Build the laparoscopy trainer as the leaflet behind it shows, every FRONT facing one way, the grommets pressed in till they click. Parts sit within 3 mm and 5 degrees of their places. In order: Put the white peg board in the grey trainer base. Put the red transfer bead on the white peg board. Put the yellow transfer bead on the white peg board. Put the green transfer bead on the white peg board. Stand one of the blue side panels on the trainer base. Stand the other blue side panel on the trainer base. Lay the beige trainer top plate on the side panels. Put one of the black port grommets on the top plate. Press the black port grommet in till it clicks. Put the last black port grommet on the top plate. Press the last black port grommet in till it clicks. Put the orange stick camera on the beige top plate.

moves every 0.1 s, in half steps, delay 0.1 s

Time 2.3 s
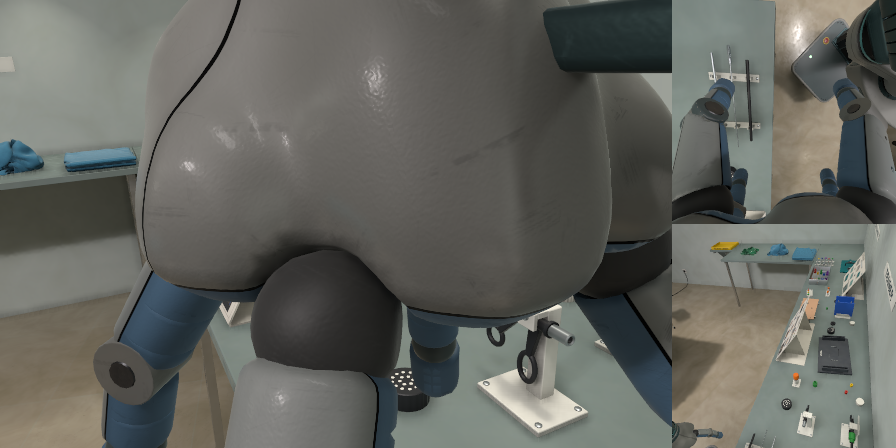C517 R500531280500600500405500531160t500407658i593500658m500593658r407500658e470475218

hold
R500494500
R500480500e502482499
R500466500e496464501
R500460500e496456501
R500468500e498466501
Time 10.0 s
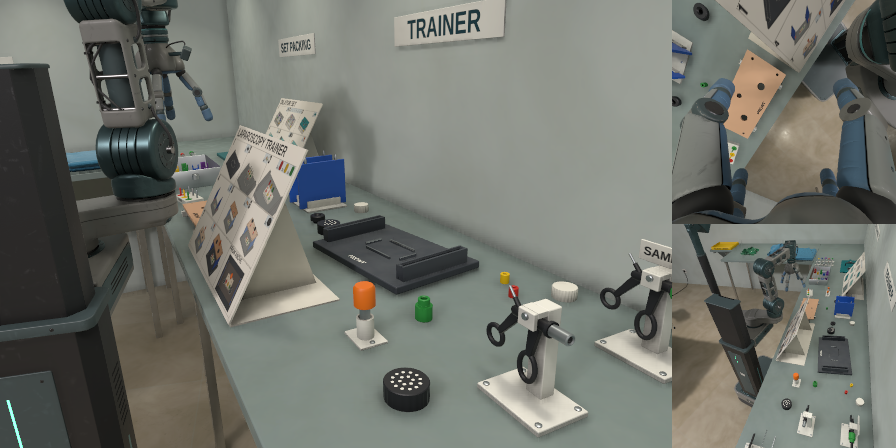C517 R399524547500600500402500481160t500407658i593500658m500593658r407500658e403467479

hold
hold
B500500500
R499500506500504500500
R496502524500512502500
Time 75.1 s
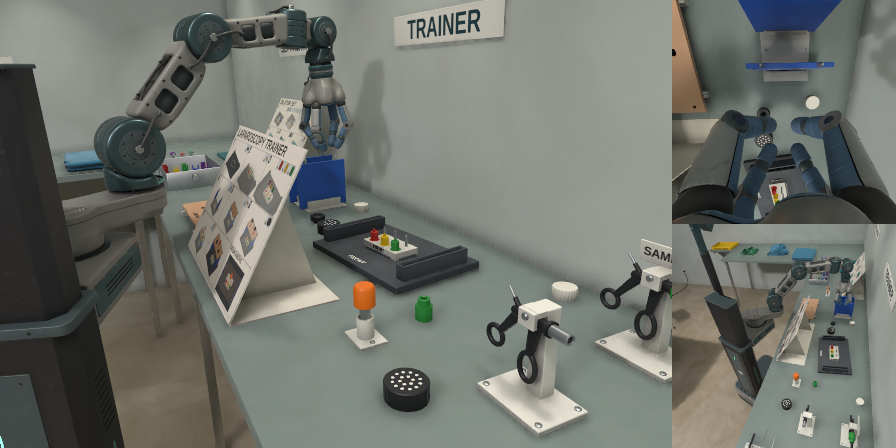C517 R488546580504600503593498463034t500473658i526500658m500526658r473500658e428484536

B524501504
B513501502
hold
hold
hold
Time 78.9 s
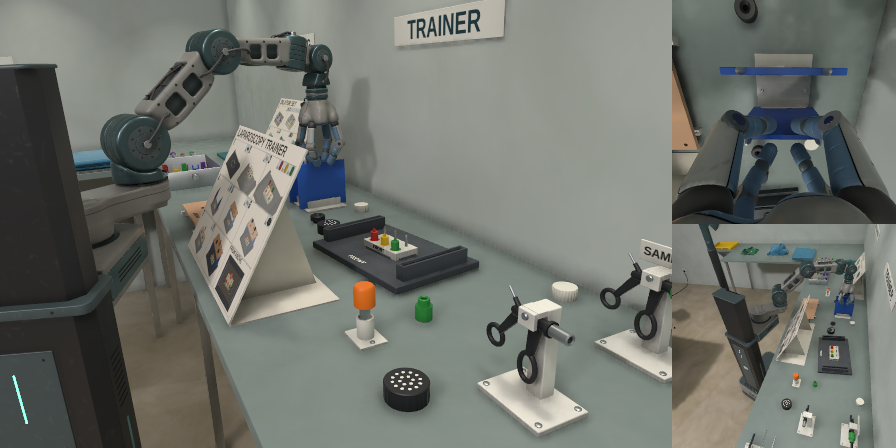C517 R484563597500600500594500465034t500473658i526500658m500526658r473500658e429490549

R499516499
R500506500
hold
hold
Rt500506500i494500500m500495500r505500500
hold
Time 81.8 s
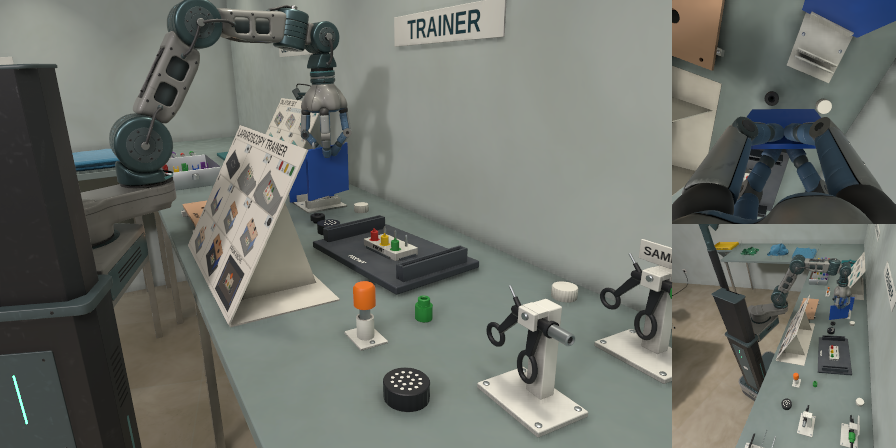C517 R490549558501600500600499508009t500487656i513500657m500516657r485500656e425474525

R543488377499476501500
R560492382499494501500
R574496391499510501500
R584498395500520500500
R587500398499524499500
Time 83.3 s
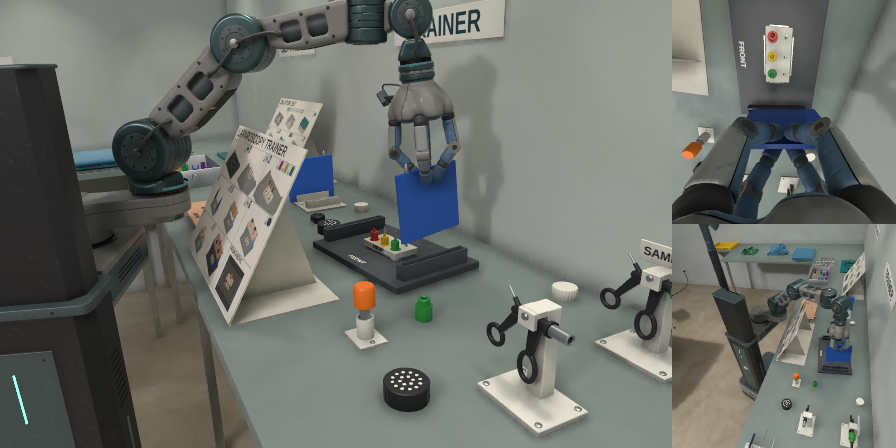C517 R537547470511599498597489478009t500487656i513500657m500516657r485500656e459490483

R504498490
hold
hold
hold
hold
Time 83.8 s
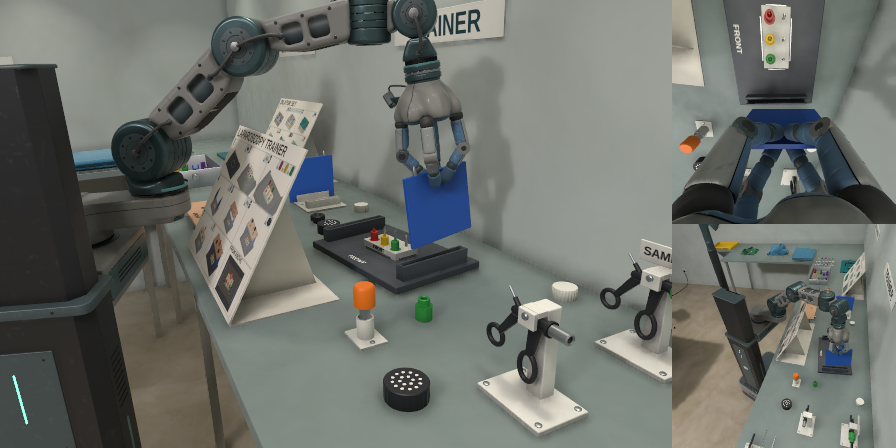C517 R538547467513599497597487477009t500487656i513500657m500516657r485500656e459490482

R497506500501502504500
R497512500503502508500
R500518500504502513500e522518469
R497522500504500513500e524520459
R496526496501500510500t500520488i467500476m500467476r533500476e518516479
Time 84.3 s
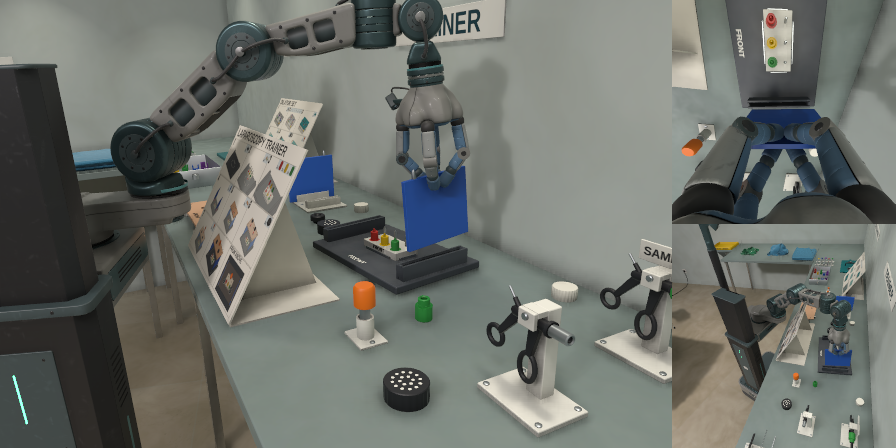C517 R537549468507600499597493476009t500487656i513500657m500516657r485500656e462493480

R496528499500500506500e508510500
R497518506e503502506
Re503500503
hold
hold
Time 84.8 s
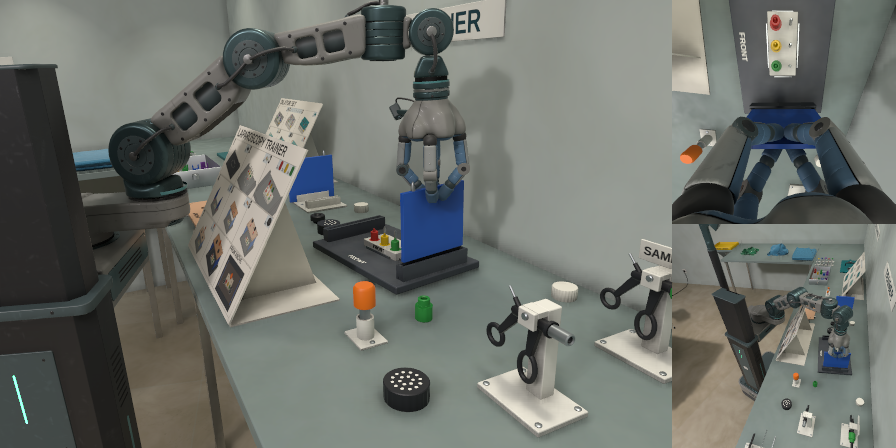C517 R537554467502600500597498476009t500487656i513500657m500516657r485500656e464495478

R499500501
hold
hold
R500500500
R500506497
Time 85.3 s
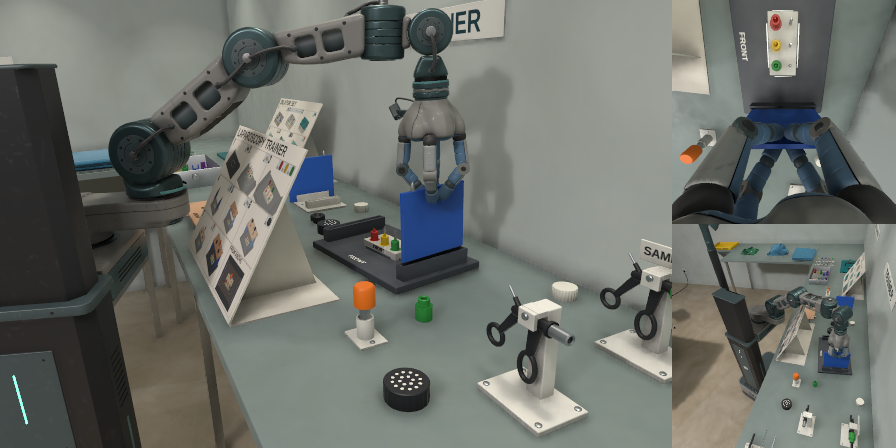C517 R537554467503600500597497476009t500487656i513500657m500516657r485500656e464495478

R499510499
R499510499
R499510501499500501500
R500510500
R500510503
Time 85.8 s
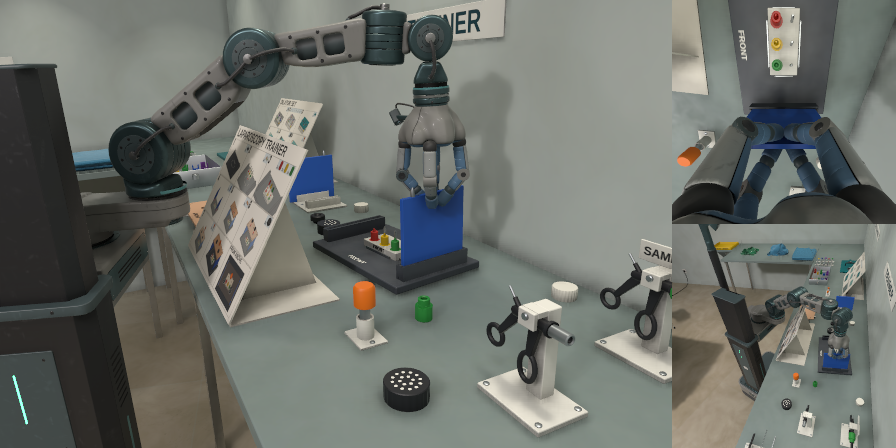C517 R537557467502600499597498476009t500487656i513500657m500516657r485500656e464496479

R500510500
R500510500
R500510500
R499510501
R499510501
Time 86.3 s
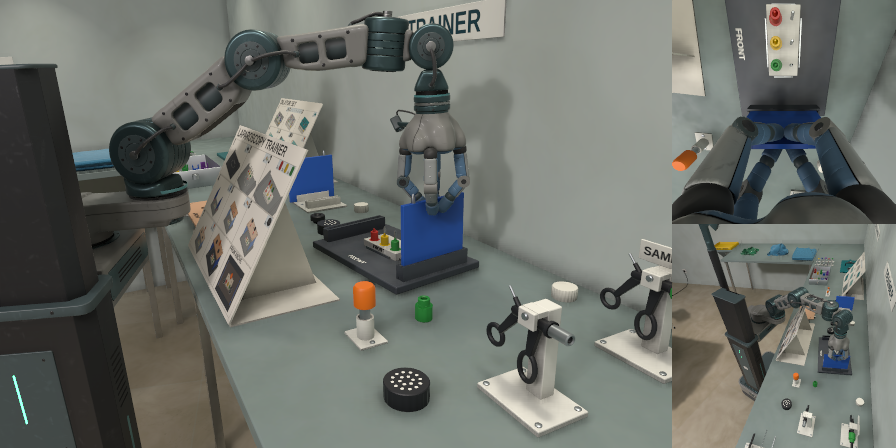C517 R537560467502600499597498476009t500487656i513500657m500516657r485500656e464496479

R500510500
R500510500
R500508500
hold
hold
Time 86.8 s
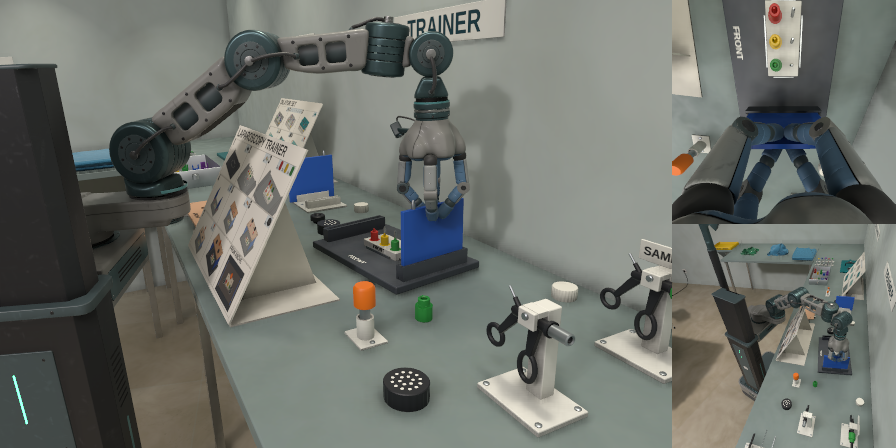C517 R537562467502600499597498476011t500486656i514500657m500516657r484500657e464496479

Rt500515492i474500482m499474483r526500483
Rt500505497i491500495m500491495r509500495
Rt500499500i501500500m500501500r499500500
Rt500497500i503500500m500503500r497500500
Rt500495500i505500500m500505500r495500500
Rt500491500i509500500m500508500r492500500
Rt500491500i510500500m500508500r492500500
Rt500495501i506500501m500504501r496500501
Rm500500501r500500501
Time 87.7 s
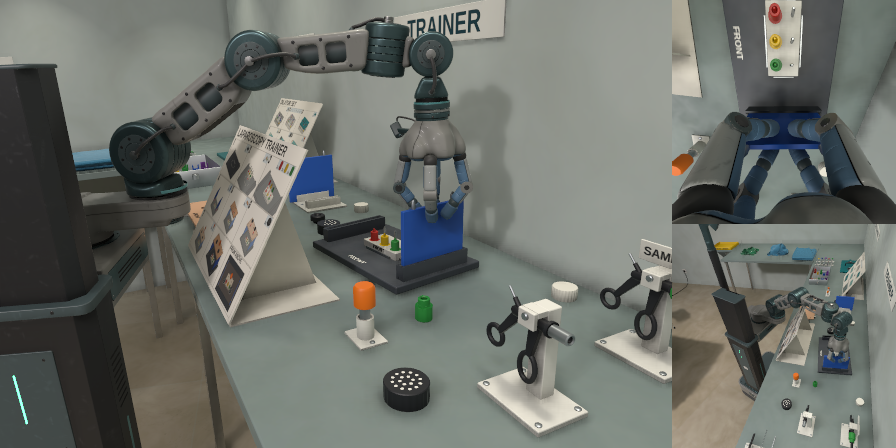C517 R537562467502600499597498476028t500477656i523500657m500524657r476500657e464496479

Rm500499500
Ri499500500m500499500r501500500
hold
hold
R497474500499500496500
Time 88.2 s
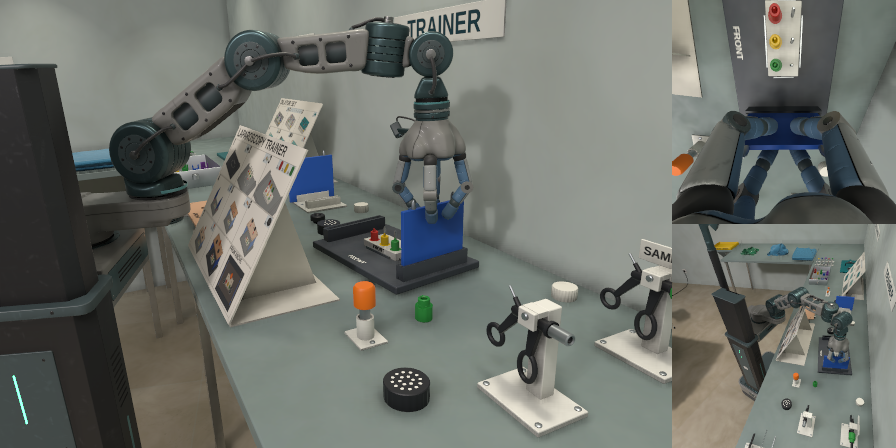C517 R537562467502600499597498476030t500475657i525500658m500525658r476500658e464496479

R496450507499496493500t500498500i502500500m500502500r498500500
R480444543500478497500
R464460579500458503500
R454476606499444504500
R448488615497438506500
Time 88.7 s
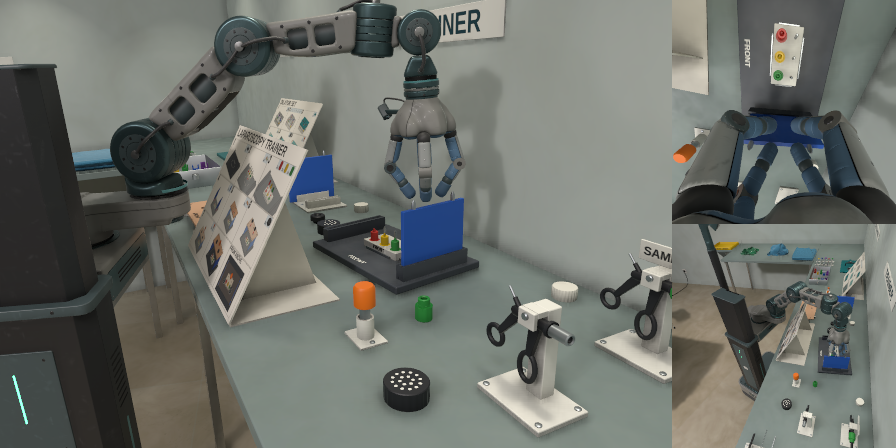C517 R532553478504600499600496496034t500473657i526500658m500526658r474500658e457487487

R447494616499436504500
R448496615499436504500
R441496611500438503500
R435496605500438503500
R430494597500436503500
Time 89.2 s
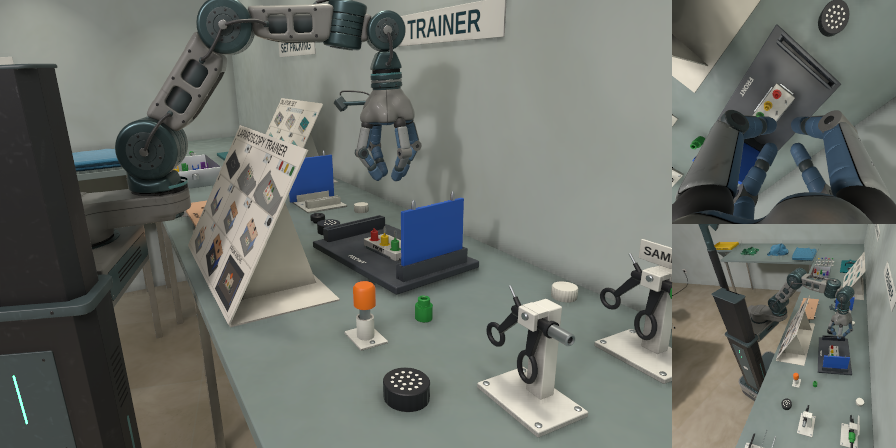C517 R520551505502600499589499546034t500473657i526500658m500526658r474500658e447480499

R426494592500436503500
R423494589501436501500
R424494591500436500500
R433494594499438501500
R444496599500438503500
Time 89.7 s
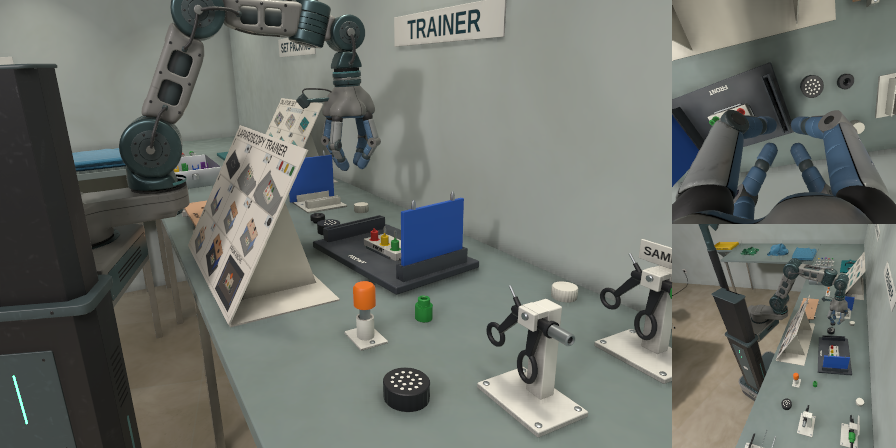C517 R499550532501600500544500590034t500473657i526500658m500526658r474500658e430472511

R461496608500436503500
R474496615500436500500
R482496620500436500500
R484496622500436500500
R482496620501438501500
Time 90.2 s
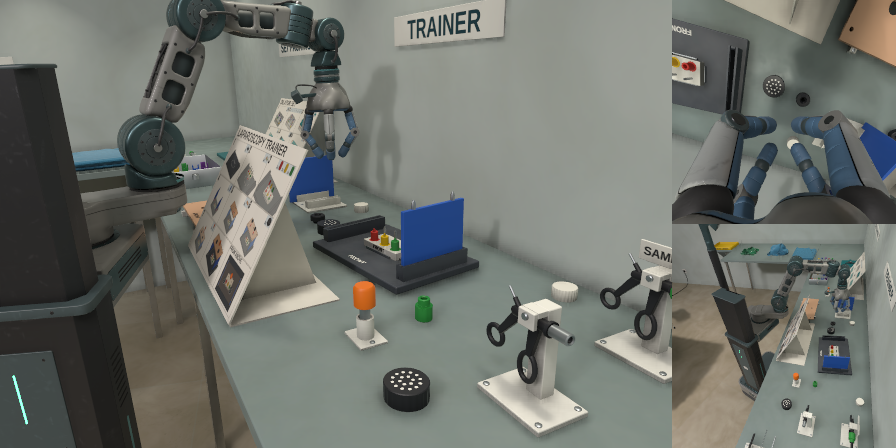C517 R492549558500600500494500600034t500473657i526500658m500526658r474500658e430475521

R478496622503438500500
R468496620504438496500
R460494618504438493500
R451494618507438490500
R448496615508440491500
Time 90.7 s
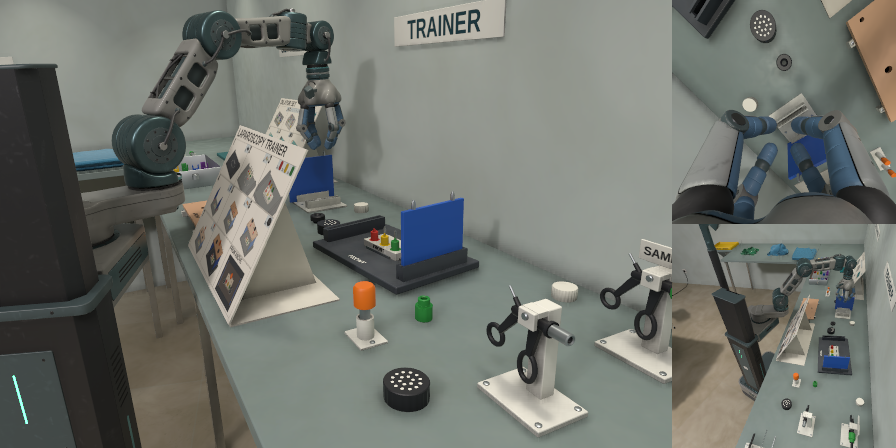C517 R484547593502600502437500577034t500473657i526500658m500526658r474500658e431484541

R448496612510442490500
R451496606510444487500
R459496586508454489500
R473496561508468491500
R489498531506484494500
